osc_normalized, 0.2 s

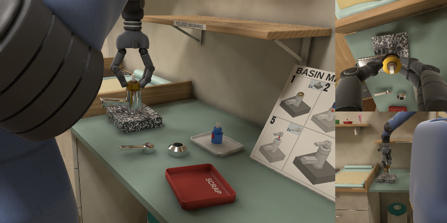R 627 291 156, -1 0 -100, 89 -46 0, 40, tips 0 -31 176, 15 31 178, -15 31 178. Camera -50 -581 439, 66 67 -34, 72 -69 3

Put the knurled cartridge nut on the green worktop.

[-0.002, -0.006, 0.008, 0.008, -0.009, 0.501, 0.67, 0.000, 0.000, 0.000, 0.000, 0.000, 0.000, 0.000, 0.000, 0.000]
